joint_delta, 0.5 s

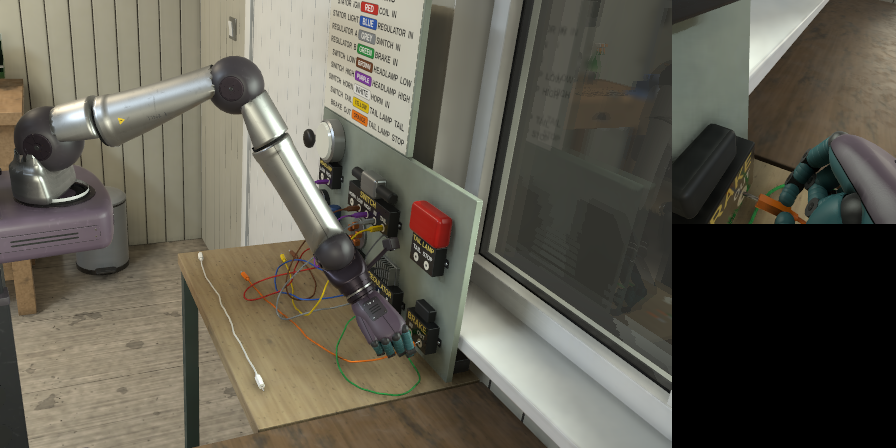R joints 30 70 -4 77 73 -21 -4, 600 -406 43, 47 -5 -88, -10 -100 1, 0, tips 15 36 106, 18 55 110, 6 45 62, -10 43 56, -22 42 50. Torso joints 755. Base. Camera -85 -1220 742, 49 78 -39, 86 -50 7

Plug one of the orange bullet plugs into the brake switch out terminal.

R497495500500518499486500t504512493i503486491m500500500r500500500l500500500 B500500500
